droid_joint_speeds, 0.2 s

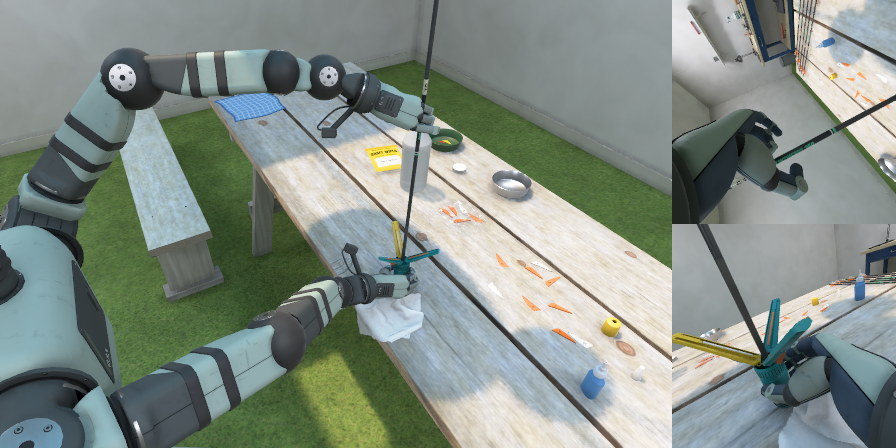R joints 79 -12 52 41 17 44 36, 717 74 811, 70 60 -39, 65 -76 0, 30, tips 13 16 105, 18 58 105, 3 59 105, -10 56 102. L joints 138 6 33 63 10 -15 -96, 728 71 1183, 81 26 -53, -31 95 0, 30, tips 13 -9 91, 13 -67 91, 5 -37 62, -9 -34 55. Torso joints 672. Camera 264 -516 1571, 33 69 -64, 89 -46 -3

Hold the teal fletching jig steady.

[0.00, 0.00, 0.00, 0.00, 0.00, 0.00, 0.00, 0.81, 0.000, 0.000, 0.000, 0.000, 0.000, 0.000, 0.000, 0.000, 0.000, 0.000, 0.000, 0.000, 0.00, 0.00, 0.00, 0.00, 0.00, 0.00, 0.00, 0.65, 0.000, -0.007, -0.002, 0.000, 0.000, 0.000, 0.000, 0.000, 0.000, 0.000, 0.000, 0.000, 0.000]
